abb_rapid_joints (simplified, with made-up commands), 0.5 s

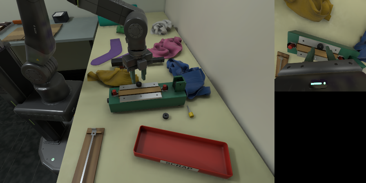R joints -3 29 85 0 66 59, 538 -42 116, 0 0 -100, 83 56 0, 38. Torso joints 329. Base. Camera 597 -527 529, -10 70 -71, 99 10 -4
MoveAbsJ [-2.9,28.8,84.7,-0.1,66.2,58.8], v10, fine, tool0;
g_MoveTo 38.0;
Set_torso [329.0];
Set_base [0.0,0.0,0.0];

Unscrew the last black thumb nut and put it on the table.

MoveAbsJ [-2.9,30.7,86.6,-0.1,62.5,58.7], v60, fine, tool0;
